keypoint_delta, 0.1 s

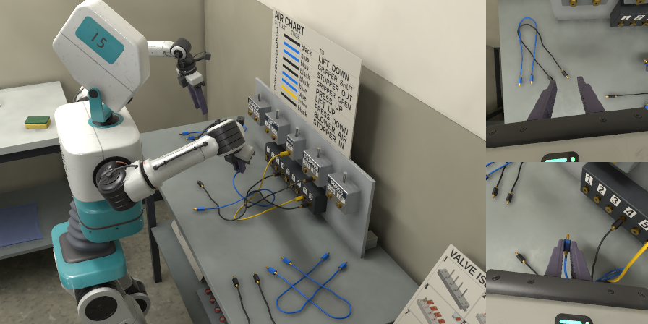R -5 1056 1680, 12 85 52, 88 14 -45, 14. L -155 932 1913, 24 96 14, 51 0 -86, 45. Base. Camera 2010, 0 52 85, 100 -1 0

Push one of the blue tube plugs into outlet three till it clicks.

R509502516547501489516498492 L500499500500500500500500500
